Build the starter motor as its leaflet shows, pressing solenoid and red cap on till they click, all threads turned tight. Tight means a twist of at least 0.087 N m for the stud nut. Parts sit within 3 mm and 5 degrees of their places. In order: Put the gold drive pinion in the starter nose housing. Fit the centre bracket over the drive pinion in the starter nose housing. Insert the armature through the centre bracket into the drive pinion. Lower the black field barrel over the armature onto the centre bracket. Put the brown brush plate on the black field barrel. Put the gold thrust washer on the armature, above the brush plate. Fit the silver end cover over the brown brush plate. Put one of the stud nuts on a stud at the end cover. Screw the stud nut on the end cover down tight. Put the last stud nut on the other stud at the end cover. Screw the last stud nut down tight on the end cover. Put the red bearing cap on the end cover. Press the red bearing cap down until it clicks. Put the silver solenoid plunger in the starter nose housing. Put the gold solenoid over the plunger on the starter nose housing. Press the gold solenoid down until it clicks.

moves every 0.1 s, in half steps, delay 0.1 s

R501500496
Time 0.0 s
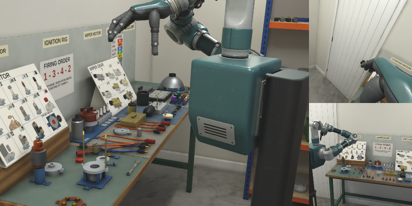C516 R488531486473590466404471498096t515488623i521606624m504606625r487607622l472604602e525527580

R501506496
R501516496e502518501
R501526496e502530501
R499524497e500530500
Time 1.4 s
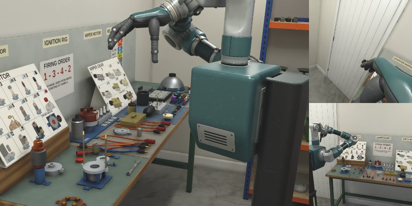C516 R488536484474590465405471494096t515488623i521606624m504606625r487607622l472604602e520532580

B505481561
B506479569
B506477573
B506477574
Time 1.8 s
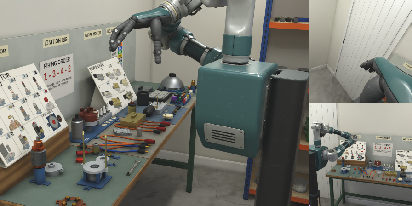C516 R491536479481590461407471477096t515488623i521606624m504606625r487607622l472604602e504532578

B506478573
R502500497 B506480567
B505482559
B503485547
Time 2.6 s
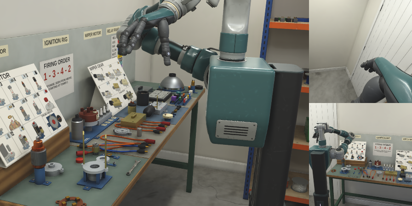C516 R498536471493590457418471451096t515488623i521606624m504606625r487607622l472604602e483531570

hold
hold
hold
hold
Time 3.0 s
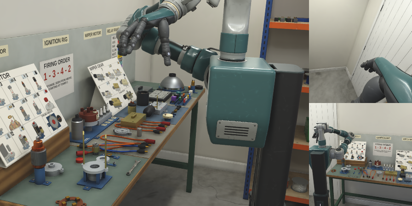C516 R498536470493590457418471451096t515488623i521606624m504606625r487607622l472604602e484532571

R505502496498500496500
R509506494496500488500e502506508
R512510494493502478500e503506514
R516512494490502469500e505508521
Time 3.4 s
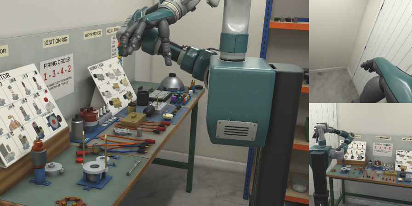C516 R499537470499590455416475452096t515488623i521606624m504606625r487607622l472604602e484532572

R522514493487504459500e505514525
R526514494482506449500e507518529
R529508493480508438500e509520533
R531502494477512428500e513520538
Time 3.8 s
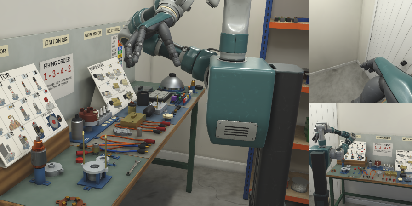C516 R505539469525580446410498456096t515488623i521606624m504606625r487607622l472604602e485535578

R531496494475516417500e515524542
R529484496473520406500e519524547
R520472499473524394500e522526549
R508458503473528384500e524532550
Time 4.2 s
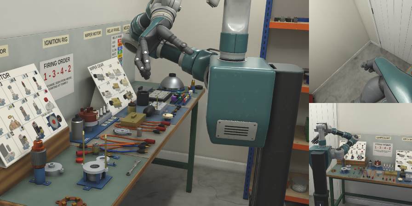C516 R512536468557541429420547463096t515488623i521606624m504606625r487607622l472604602e489540587

R489448505471532376500e526534550
R468440512471534366500e533534554
R442436521469536358500e537534555
R415438531467538351500e540538554
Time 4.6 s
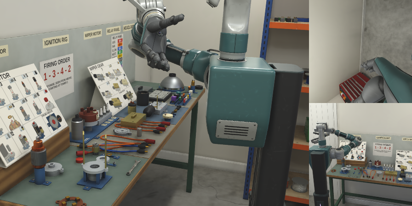C516 R507522470544473414480590462096t515488623i521606624m504606625r487607622l472604602e496546598

R390450543466538345500e545536555
R368468557462536340500e549534553
R352492573456536338500e553532551
R344520592449536341500
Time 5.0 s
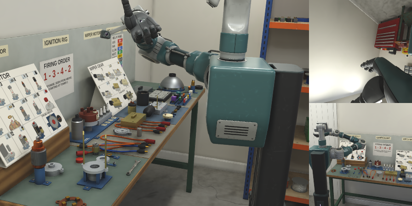C516 R480512480465445424557552436096t515488623i521606624m504606625r487607622l472604602e505552608

R346548608442536344500
R355576619437538348500
R374600627433542354500
R398620631429546364500e561520535
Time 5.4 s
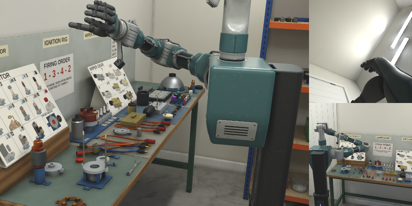C516 R445526505410499456540454420096t515488623i521606624m504606625r487607622l472604602e517558617

R425630633431550378500
R455628629438552392500
R483624620448552406500
R507618607456552416500
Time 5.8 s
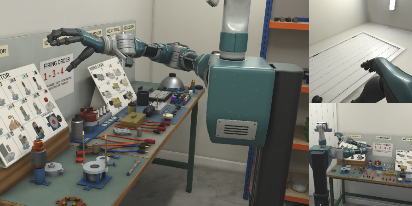C516 R430555534425560472456423453096t515488623i521606624m504606625r487607622l472604602e530560623

R525612595462550425500
R537604584467546431500
R546594571470542438500
R550580558475538444500
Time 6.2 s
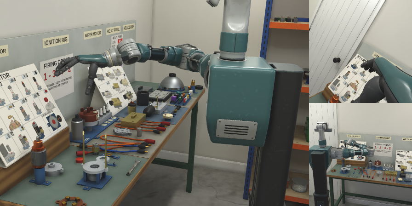C516 R436579554456586473412454495096t515488623i521606624m504606625r487607622l472604602e540561626

R551568545478532451500
R548556536482528459500
R544544528487524467500
R536532518491518474500
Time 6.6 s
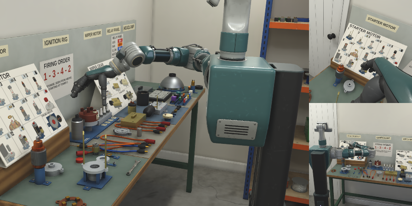C516 R447594564480592467403487522096t515488623i521606624m504606625r487607622l472604602e547561627

R526522511494512481500
R515512503
hold
R502498497500500500500
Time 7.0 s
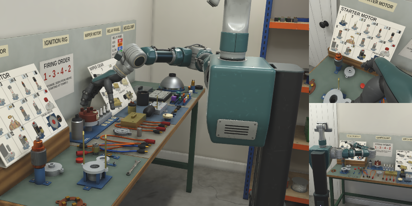C516 R452598567488593464405499530096t515488623i521606624m504606625r487607622l472604602e548561627

hold
hold
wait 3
R503498495
hold
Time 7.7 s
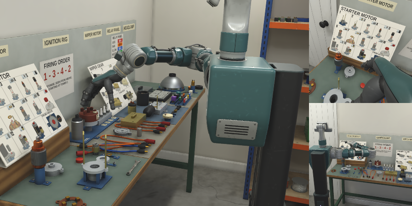C516 R452598567488593464405499530096t515488623i521606624m504606625r487607622l472604602e548561627

hold
hold
Rm500498500
Ri498500500m500481499r500489501l500498501
Ri496500500m500456485r500458494l502476507
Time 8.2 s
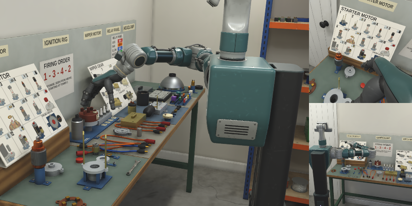C516 R452598566488593464405499530096t515488623i521606624m504601625r487604622l472604603e548561627

Ri495500500m502445462r502437467l506446496
Rm502459456r503450448l507439468
Ri498500500m502483469l505462455
Rl501490466
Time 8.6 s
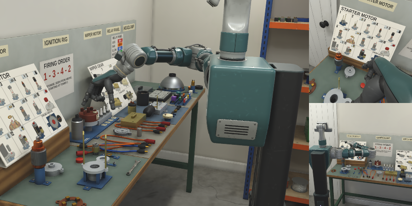C516 R452598566488593464405499530071t515488623i516604624m506544581r490540575l479538577e548561627

Rm500499494l500501484
Ri500499500m500500496r500500495l500501494
R500510507t500506501i500494501
R501528523497500501500t500511501i500489501
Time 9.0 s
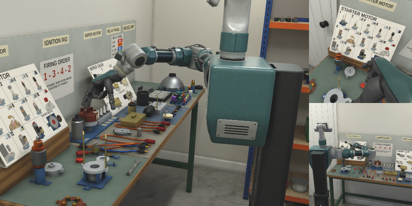C516 R452598567488593464405499530069t515489623i516603624m506544575r490540567l478539560e549561627

R501550544494500501500t500512501i500486501l500500499
R500568560493500503500t500513500i500486500
R498580569493500503500t500513500i500487500
R498584574493500503500t500513500i500488500
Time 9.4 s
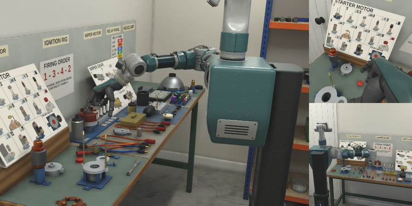C516 R451612579487591460404500529044t515506624i516585625m506544575r490540566l478539560e556562628

R498584574493500503500t500506500i500494500
R498584574493500503500t500504500i500496500
R499582572493502503500t500503500
R498578569494502505500
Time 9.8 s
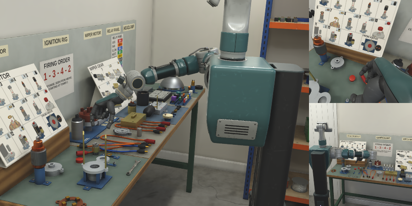C516 R450630595486588455404500529032t515513624i516578625m506544575r490540566l478539560e558564628

R499564558495500504500t500501500i500498500
R499546540t500508499i500491499m500500498r500501498l501500499
R500526522499500502500t500502500i499500500m500500499r500501500l501500500
hold
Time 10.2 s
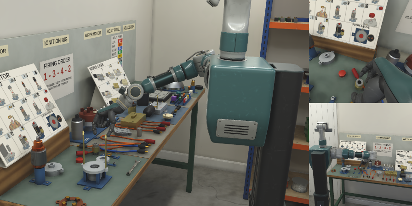C516 R449641604485586452404500529024t515519624i515572625m506544573r490540565l479539559e557567628

Rm500500501r500500501
Ri500502500
hold
hold
hold
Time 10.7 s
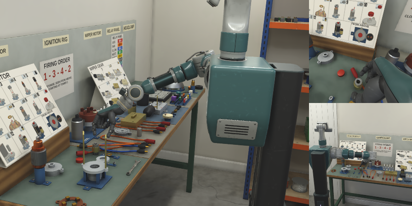C516 R449641605484586452404499529029t515517624i515577625m506544574r490540566l479539560e557567628

R502498494
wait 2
R501500496
R489510498
R479524502e470508498
